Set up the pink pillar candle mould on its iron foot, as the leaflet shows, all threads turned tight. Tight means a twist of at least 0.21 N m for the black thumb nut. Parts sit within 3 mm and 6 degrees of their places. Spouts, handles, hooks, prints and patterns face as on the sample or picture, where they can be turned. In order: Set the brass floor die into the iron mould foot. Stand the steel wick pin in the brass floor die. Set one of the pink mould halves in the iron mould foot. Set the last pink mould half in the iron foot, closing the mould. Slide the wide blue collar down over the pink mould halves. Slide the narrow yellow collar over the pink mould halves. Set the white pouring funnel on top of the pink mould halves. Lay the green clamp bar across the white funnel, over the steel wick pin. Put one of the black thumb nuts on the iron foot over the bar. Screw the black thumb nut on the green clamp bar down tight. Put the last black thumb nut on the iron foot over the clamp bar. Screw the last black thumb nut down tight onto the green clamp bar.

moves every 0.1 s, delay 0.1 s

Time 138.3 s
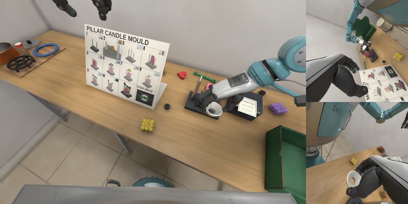C554 R549585305501600499401501512051t515514624i521579625m504579625e627542260 L463526327505589546401499511053t515488624i521419625m504418625e392532293 E502554

R505492514500520500500
R505492514500519500500
R505492514500519500500t500513498m501495499
R505492514500519500500e501494499
R505492514501519500500e501492499
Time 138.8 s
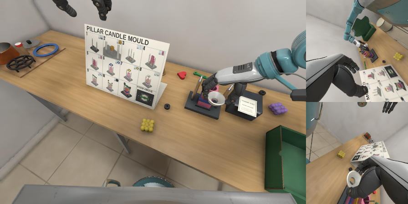C554 R552581312501600499411501546051t515514624i521579625m504579625e628540257 L463526327505589546401499511053t515488624i521419625m504418625e392532293 E502554

R505492514501520500500
R505491514500520500500
R505492514500520500500
R505492514500519500500
R505492514500519500500
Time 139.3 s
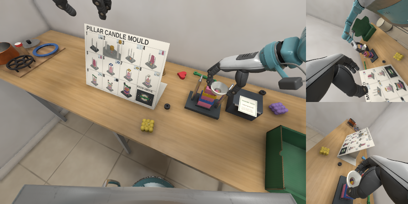C554 R555577320501600500433501574051t515514624i521579625m504579625e628537258 L463525327505589546401499511053t515488624i521419625m504418625e392532293 E502554

R505492514500520500500
R505492514501520500500
R505491514501519500500
R505491514500519500500
R505492514500520500500
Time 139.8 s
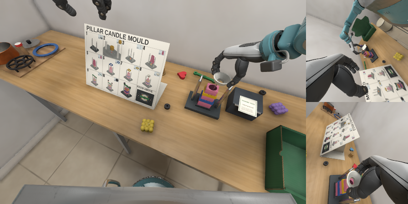C554 R557572327500600500463500593051t515514624i521579625m504579625e626536262 L463525327505589546401499511053t515488624i521419625m504418625e392532293 E502554

R504492514500520499500
R504493514500519499500
R505499514500518500500
R505507512500517500500
R503516508500511500500
